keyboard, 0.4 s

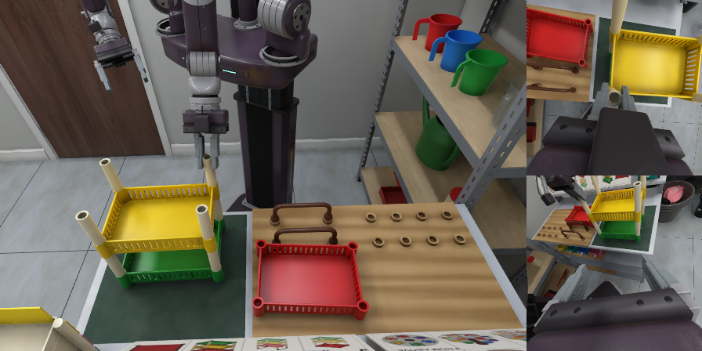R -406 479 866, 39 59 -71, -91 10 -41, 94. L -143 528 571, -3 87 -48, -100 -1 5, 23. Base. Camera 803, -2 71 71, 100 3 0

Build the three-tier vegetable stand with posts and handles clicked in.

L> r4 s1 x23
